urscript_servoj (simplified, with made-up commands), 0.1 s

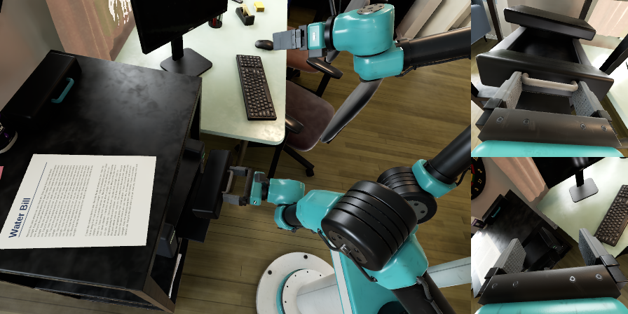R joints 17 -20 134 -96 23 -73, 406 -505 1267, 71 -47 -53, -67 -69 -28, 94. L joints -45 67 117 -144 80 -18, 514 -282 897, 96 -21 -17, -22 -98 0, 88. Camera 605 97 1646, -12 -54 -83, -99 2 13
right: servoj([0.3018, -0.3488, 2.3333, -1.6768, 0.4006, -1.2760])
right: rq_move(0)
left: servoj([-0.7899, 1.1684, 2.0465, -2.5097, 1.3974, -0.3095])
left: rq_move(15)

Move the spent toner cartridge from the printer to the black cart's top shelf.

left: servoj([-0.8403, 1.0935, 2.0441, -2.4346, 1.3684, -0.3523])
left: rq_move(40)
